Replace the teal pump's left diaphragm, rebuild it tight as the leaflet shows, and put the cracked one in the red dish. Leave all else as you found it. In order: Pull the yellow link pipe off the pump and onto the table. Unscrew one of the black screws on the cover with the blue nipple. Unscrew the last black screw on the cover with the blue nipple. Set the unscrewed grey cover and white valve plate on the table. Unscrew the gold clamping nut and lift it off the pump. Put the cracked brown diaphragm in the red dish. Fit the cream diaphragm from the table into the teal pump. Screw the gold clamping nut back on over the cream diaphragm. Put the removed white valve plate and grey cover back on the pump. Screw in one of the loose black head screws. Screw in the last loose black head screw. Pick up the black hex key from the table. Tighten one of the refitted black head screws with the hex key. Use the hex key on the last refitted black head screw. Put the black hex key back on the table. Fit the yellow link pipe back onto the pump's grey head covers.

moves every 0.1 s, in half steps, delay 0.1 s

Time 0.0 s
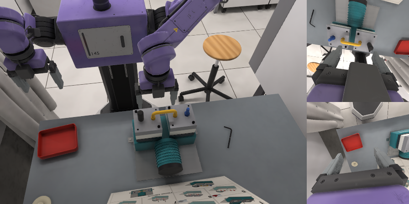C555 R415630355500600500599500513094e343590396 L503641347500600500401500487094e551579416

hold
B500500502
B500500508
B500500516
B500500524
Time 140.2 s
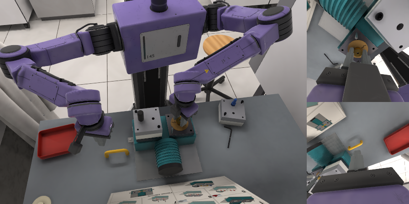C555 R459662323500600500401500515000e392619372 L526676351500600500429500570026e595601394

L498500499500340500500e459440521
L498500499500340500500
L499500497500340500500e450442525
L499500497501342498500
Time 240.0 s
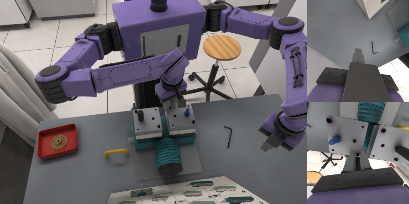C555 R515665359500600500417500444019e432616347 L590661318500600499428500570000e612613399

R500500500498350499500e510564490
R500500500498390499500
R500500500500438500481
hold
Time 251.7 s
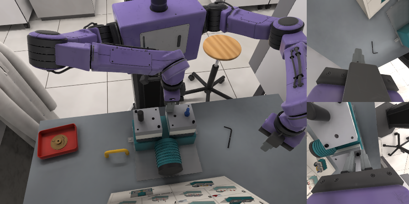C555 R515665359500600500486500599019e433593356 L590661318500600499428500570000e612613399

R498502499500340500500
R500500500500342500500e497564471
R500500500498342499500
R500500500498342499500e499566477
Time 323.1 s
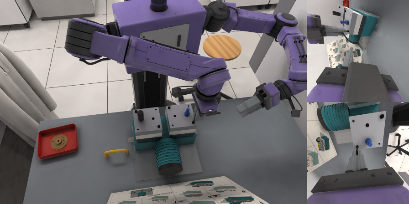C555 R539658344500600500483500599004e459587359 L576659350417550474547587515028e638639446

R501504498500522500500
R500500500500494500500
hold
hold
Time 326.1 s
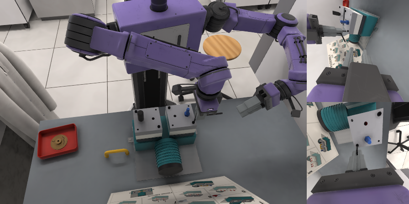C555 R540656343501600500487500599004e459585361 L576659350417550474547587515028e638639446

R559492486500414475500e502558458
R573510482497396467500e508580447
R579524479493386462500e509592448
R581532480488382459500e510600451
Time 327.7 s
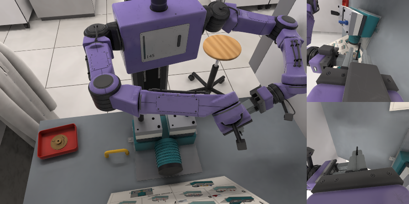C555 R574665336548587515418550474004e467624346 L571662348417550474547587515028e638640444

hold
L496504500
L492508498
L486512497
L486512497
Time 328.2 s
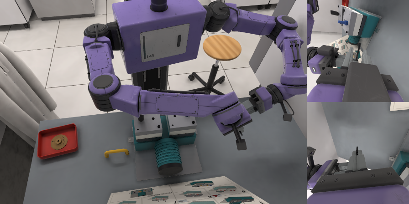C555 R575665336548586515418550473004e466624346 L571663348417550474547587515028e638640444

L490508497
hold
hold
hold
L500500500500500500472
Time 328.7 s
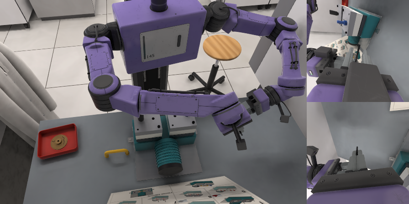C555 R575665336548586515418550473004e466624346 L569664348417550474547587515028e638641443

hold
hold
hold
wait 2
R498500499500500500524
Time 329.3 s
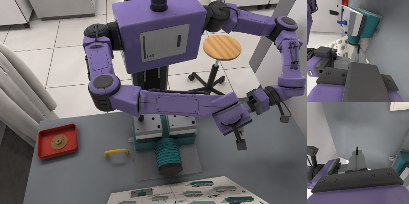C555 R575665336548586515418550474004e467624346 L569664348417550474547587515004e638641443

hold
hold
hold
R498494499
R494486499
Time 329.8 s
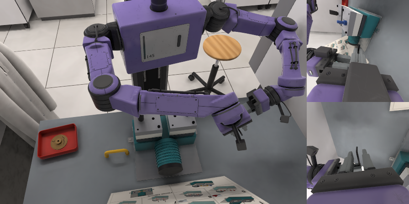C555 R574665336548586515418550474028e466624346 L569664348417550474547587515004e638641443

R486472497
R476458494
R468446492499500502500 L498504499507496499500
R461442493500500504500 L501510498520488497500
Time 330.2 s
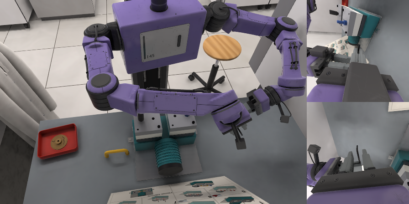C555 R573662335548586515418550474028e465623346 L569664348417550474547587515004e638641443

R445450498497500510500e464472499 L505522496540476492500
R417468503494500520500 L507536495566460487500
R389488509491498529500 L509546491581444484500
R365504511489498537500 L510552490589432482500
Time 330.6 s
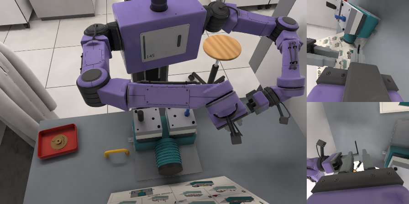C555 R564654334544589514416546473028e459618345 L570667347422557475547581536004e638640441

R352512514488500539500e418460508 L512554490588422479500e489478460
R348514514489500542500e416464512 L514554491587416476500e491478454
R348514514489500542500e419468516 L516554491581410475500
R348514514488500544500e423468520 L516554491576406473500
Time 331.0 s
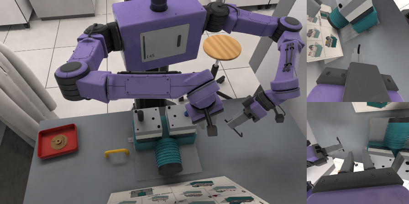C555 R542654336526596507408527470028e446611346 L571676346438576480528545585004e637636435

R364514513489500537500 L516552491570402471500
R391512510492500532500 L516552491563398470500
R426508506495500522500 L516550491555396468500
L518550492548392465500e472468442
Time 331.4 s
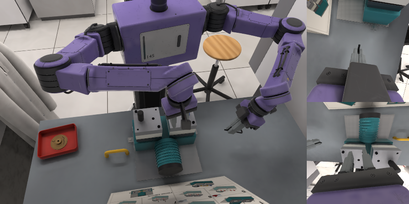C555 R520656338506600501405506470028e434607349 L574685344460591487481505598004e634631426

L518548492542392464500
L518548492534390462500
L515550492526400464500
L512550495517420468500
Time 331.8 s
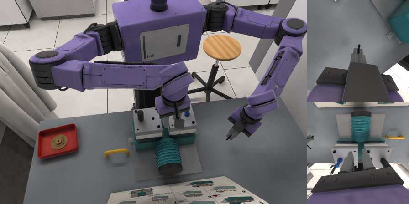C555 R515657338500600500405500469028e432605350 L577693343484599495428492569004e629626416

L509548496510446478500e472494463
R499500502 L505540498504470488500e486512479
L502532501e494514490
L500522500e499510497
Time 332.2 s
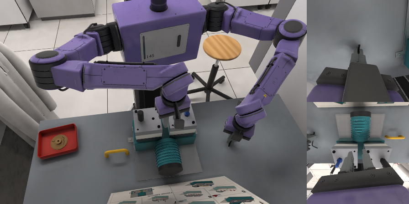C555 R515657338500600500405500469028e432605350 L578701342500600500407500538004e624624409

hold
hold
L500502500500500500527
hold
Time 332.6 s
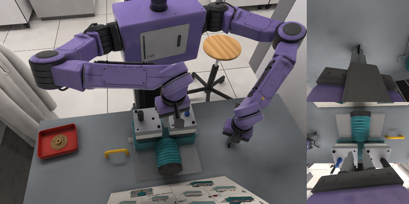C555 R515657339500600500405500469028e432605350 L578703342500600500407500536004e624625409

hold
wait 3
R494492499500504500500 L500492500
R484484496500512500511 L500482500
R452482488500536500500 L499458502
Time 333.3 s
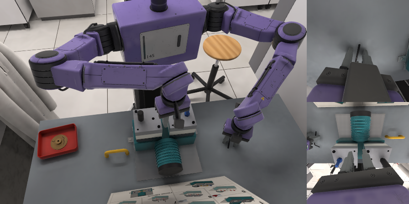C555 R515657339500600500405500470028e432605350 L579703342500600500407500536031e624625409

R419486482500562500500 L499434502
R384498474500588500500e403498541 L499404502e502460513
R366510471500604500500e389510550 L497388501e500454516
R362532469500612500500e390524552 L498394499e500458513
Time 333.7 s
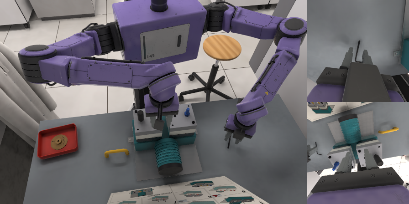C555 R504655336500600500400500498039e422603355 L579694342500600500407500536031e624620410

R368552470502616501500e399534553 L500416500
R383578474502616501500e413544549 L500448500
R397600477502616501500e427550543
R409616479501616503500e440552536
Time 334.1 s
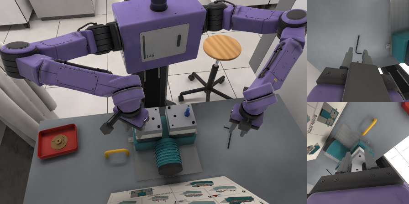C555 R483662331501600500418501558039e405608363 L578680342500600500407500536031e624614412

R417620481501612503500e453554529
R432602487499594502500e461544527
R448578491500570500500
R471546496500542500500
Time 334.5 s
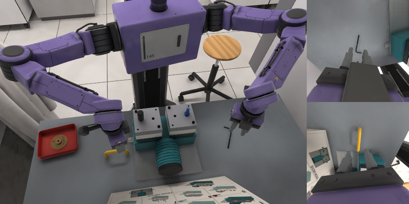C555 R469680328500600500468500595039e396617368 L578678342500600500407500536031e624614412

R486522497
hold
hold
hold
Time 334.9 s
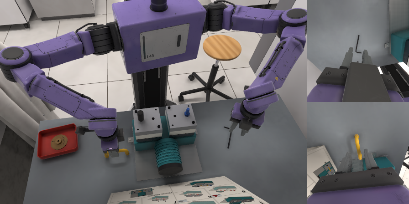C555 R465686327500600500486500599039e394619370 L578679342500600500407500536031e624614412

hold
hold
R501510503
R501520503
R501536503
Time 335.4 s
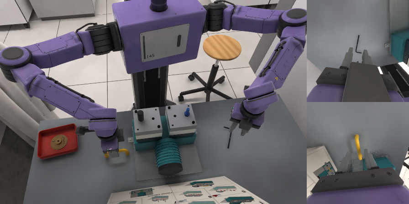C555 R465687327500600500486500599039e394619370 L578679342500600500407500536031e624614412

R499548502
R499548502
R499542502
R500528500
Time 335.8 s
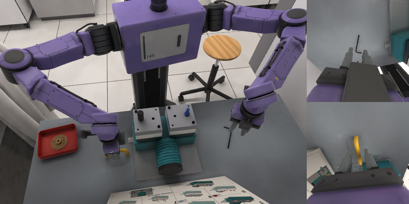C555 R465694327500600501486499599039e394620369 L578679342500600500407500536031e624614412

R500518500
hold
hold
hold
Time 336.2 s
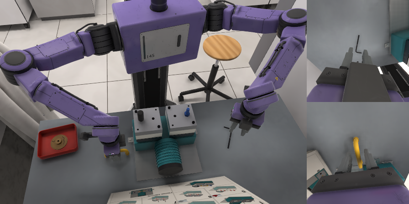C555 R465697327500600500486500599039e395621368 L578679342500600500407500536031e624614412

hold
R500500500499500502461
hold
hold
hold
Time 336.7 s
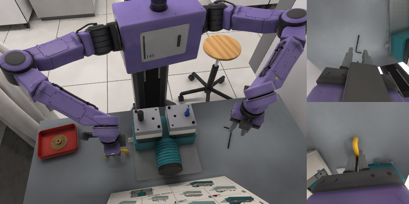C555 R465697327500600500486500599010e395621368 L578679342500600500407500536031e624614412

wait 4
R499488502
R501474503
R504446502
R505420503
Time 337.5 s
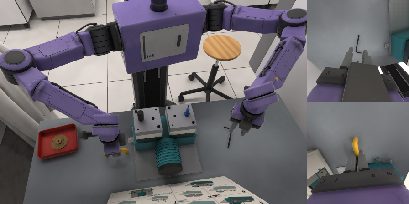C555 R465695327500600500486500599010e395621369 L578679342500600500407500536031e624614412

R509394505e497478510
R512378507500500500500 L502500501
R518368509
R526364511
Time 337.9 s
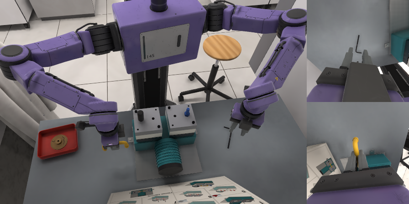C555 R466678328500600499486501599010e394617370 L578679342500600500407500536031e624614412

R536368517
R547376523
R565392530
R585410541e557430483
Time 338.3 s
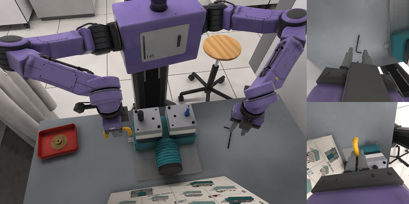C555 R472657331500600499486501599010e397608370 L579679342500600500407500536031e624614412

R600424547
R610438552
R616454555
R617474558e587446481
